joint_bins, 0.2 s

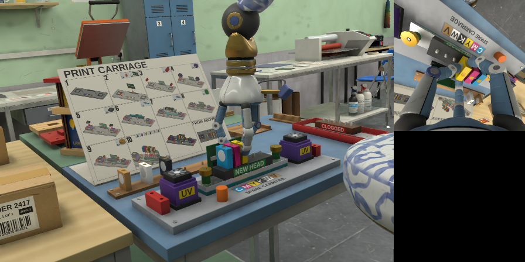R joints -20 22 9 122 0 35 -62, 396 191 72, 0 6 -100, -1 100 6, 21, tips 0 -4 144, 23 12 146, -23 12 146. Torso joints 518. Base. Camera -181 703 304, 80 -55 -24, -59 -81 -8

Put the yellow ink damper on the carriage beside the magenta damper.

128 128 128 128 128 128 128 12 128 128 128 128 128 128 128 128 128 128 128 128 128
